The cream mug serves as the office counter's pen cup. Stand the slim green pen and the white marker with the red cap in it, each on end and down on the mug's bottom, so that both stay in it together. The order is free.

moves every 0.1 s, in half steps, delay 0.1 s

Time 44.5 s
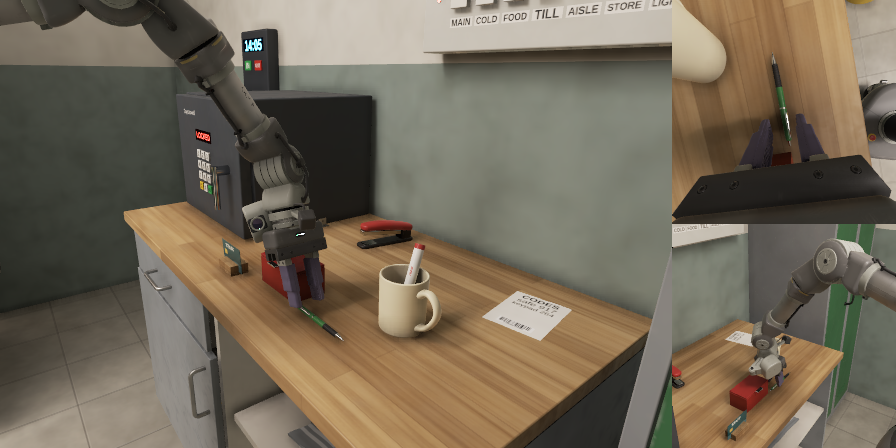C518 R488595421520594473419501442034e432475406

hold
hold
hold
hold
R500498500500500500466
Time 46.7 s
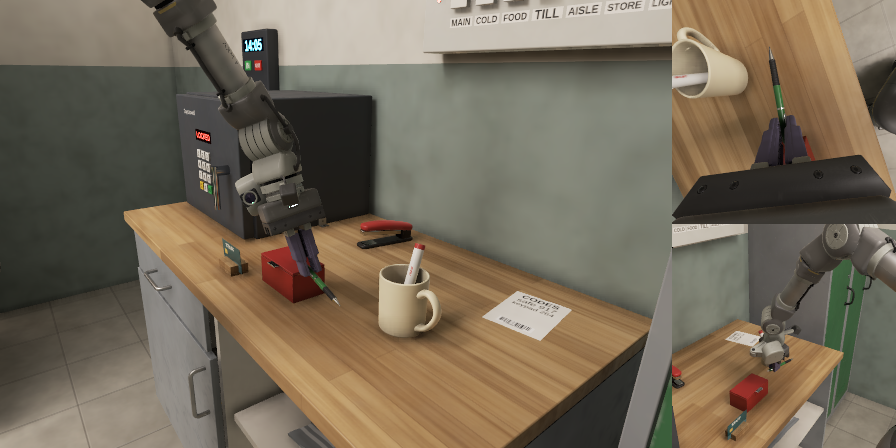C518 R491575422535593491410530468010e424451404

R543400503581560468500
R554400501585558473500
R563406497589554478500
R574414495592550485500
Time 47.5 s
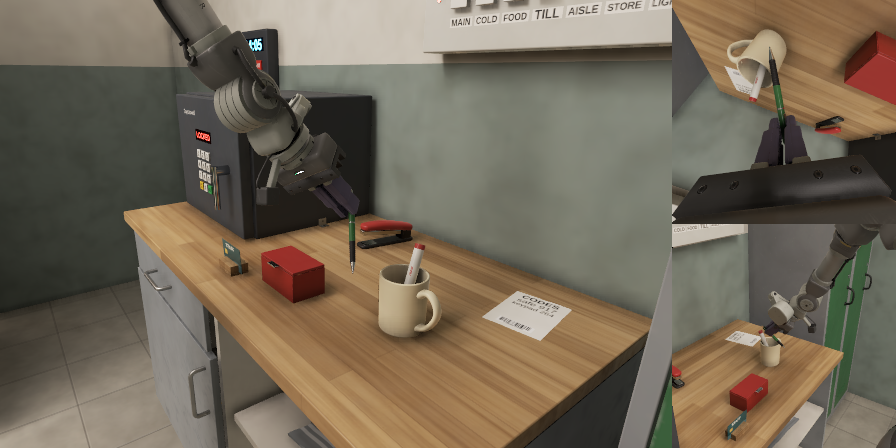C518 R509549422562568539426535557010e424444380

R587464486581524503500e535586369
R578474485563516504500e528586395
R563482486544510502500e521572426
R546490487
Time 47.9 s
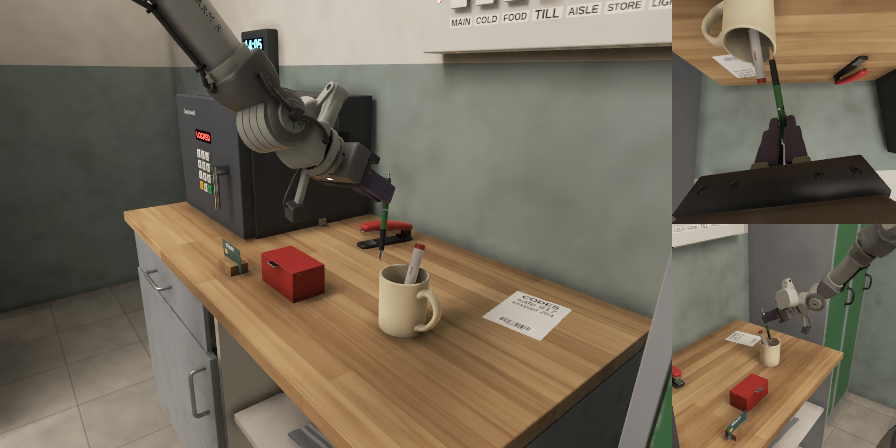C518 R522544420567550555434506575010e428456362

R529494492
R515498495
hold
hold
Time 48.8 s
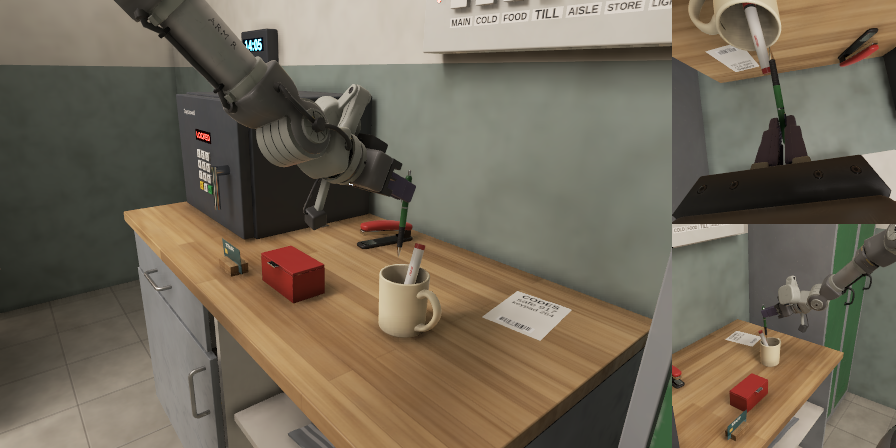C518 R527544419568545557435500576010e430461360

R495580497
R492602495
R490610494
R490602494
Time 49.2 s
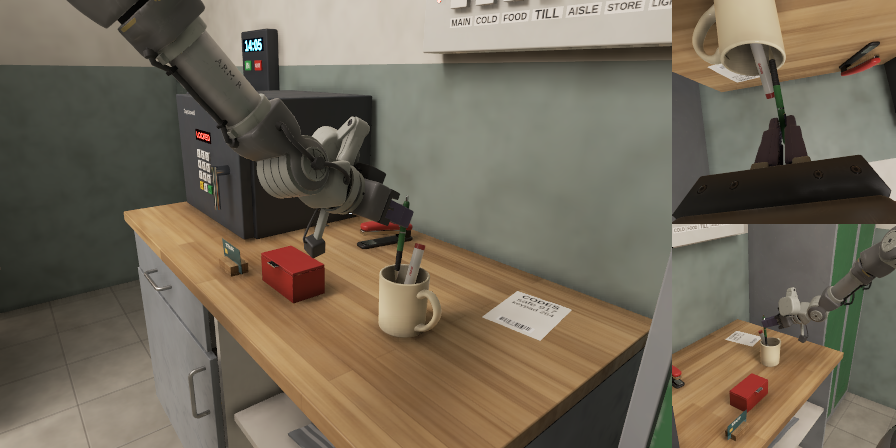C518 R526557418568545558435500576010e433470360

R490586494
R493562493
R493544496
hold
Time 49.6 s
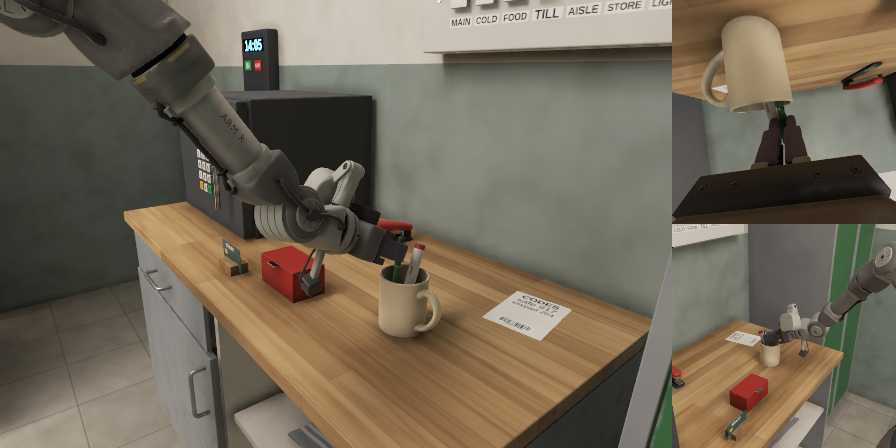C518 R525569417568545558435500576010e435479360

hold
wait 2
R500502500500500500512
hold
hold
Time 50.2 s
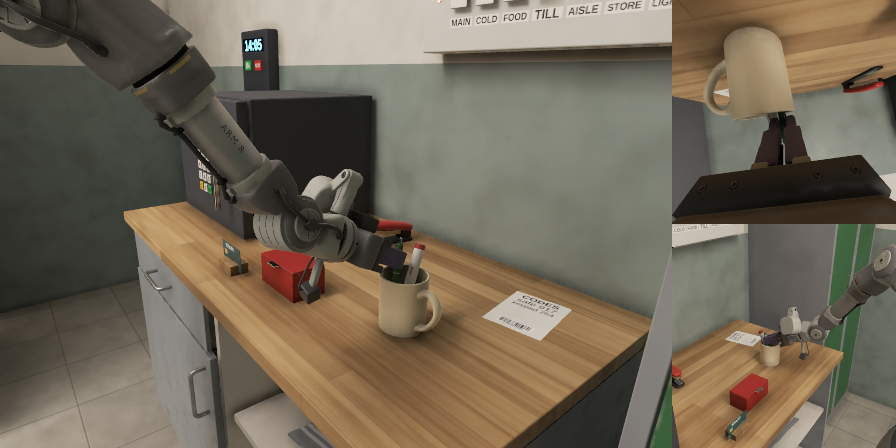C518 R525570417568545558435500576010e435480361

hold
hold
hold
R497496498
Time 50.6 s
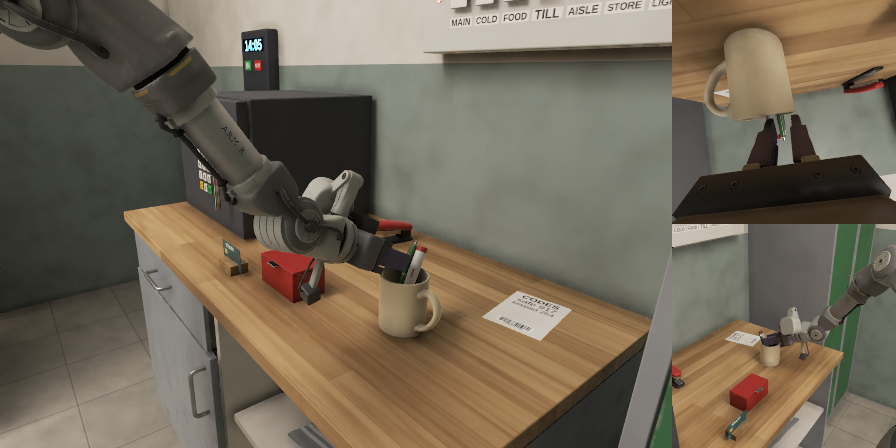C518 R525571417568545558435500576022e435480361

R491488492
R478474482
R464458470
R448440455500500500540
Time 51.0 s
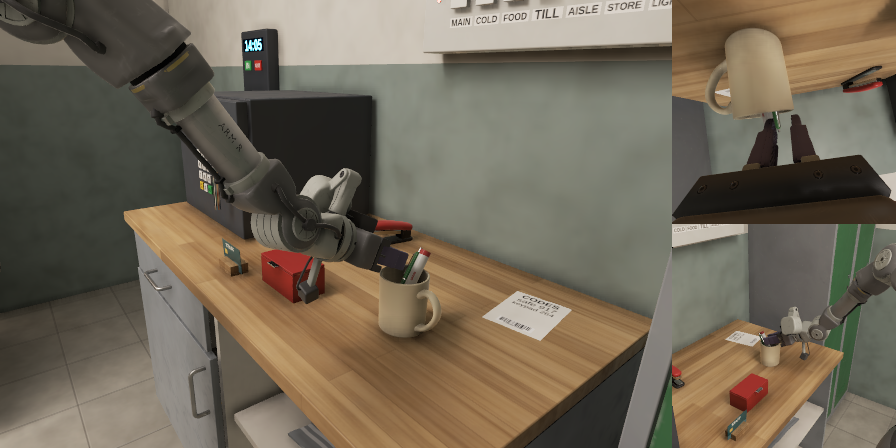C518 R523569416568545558435500576022e434476359

R430426442500500500540
R423420435500500500540
R422426437500500500540
R434440447500498500540
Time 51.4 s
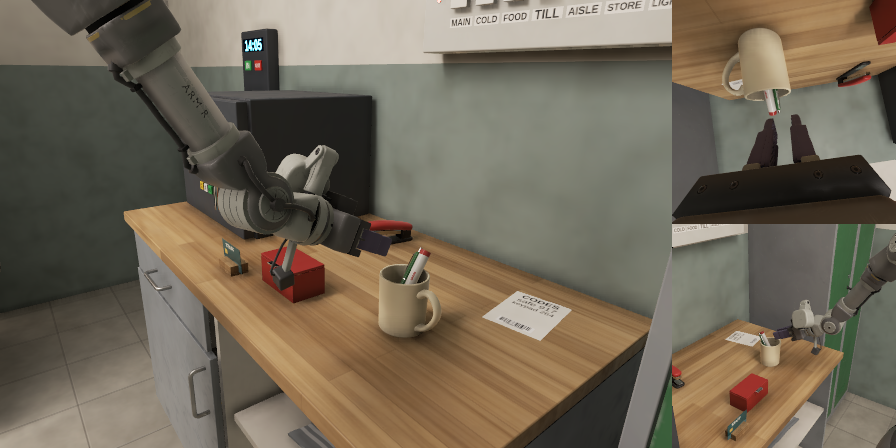C518 R514558407569545557436500577027e428461352

R449456461499498502540
R468472475499498502534
R482484487
hold
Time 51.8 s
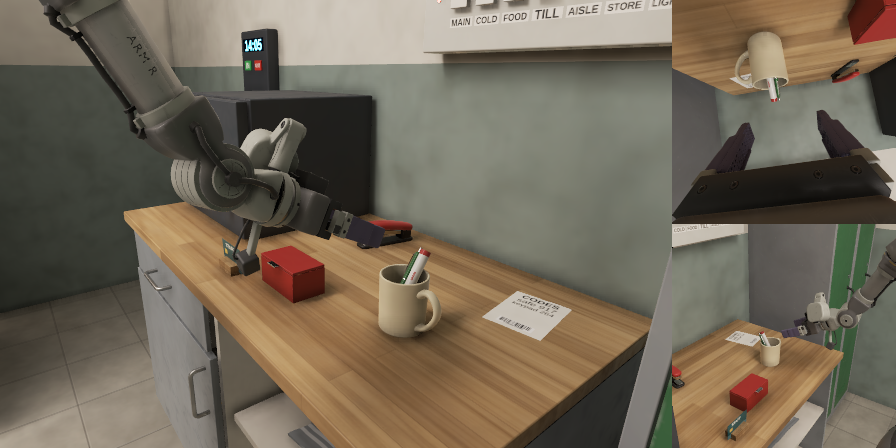C518 R506551401568545557435500576094e423454348

hold
hold
hold
hold
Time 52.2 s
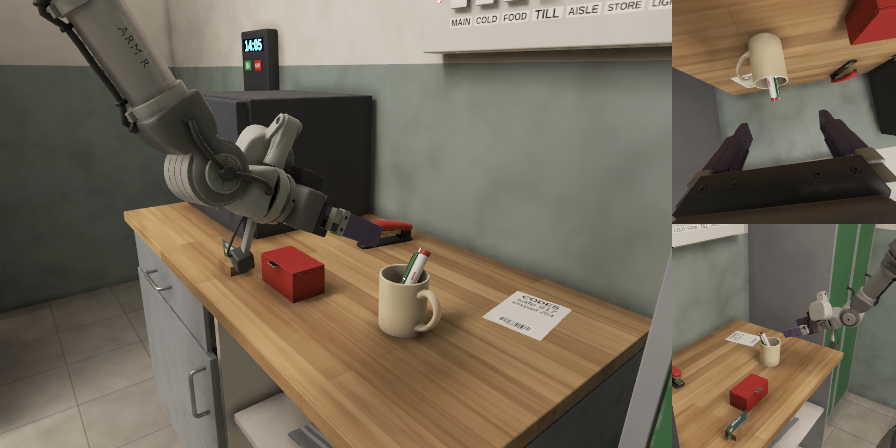C518 R505551400568546558435500576094e423454348

hold
hold
hold
hold
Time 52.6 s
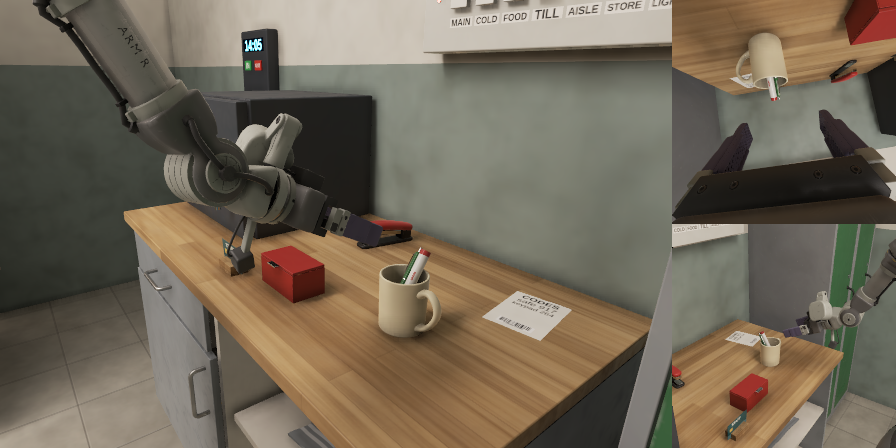C518 R505551400568546558435500576094e423454348

hold
hold
hold
hold
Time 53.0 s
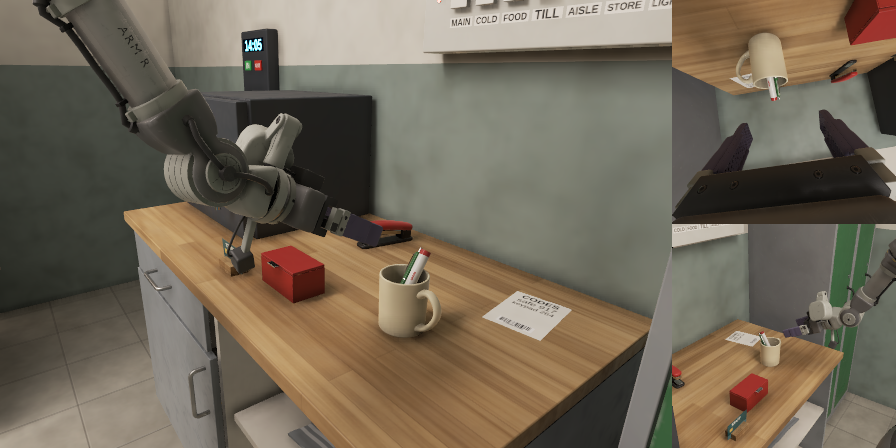C518 R505551400568546558435500576094e423454348

done
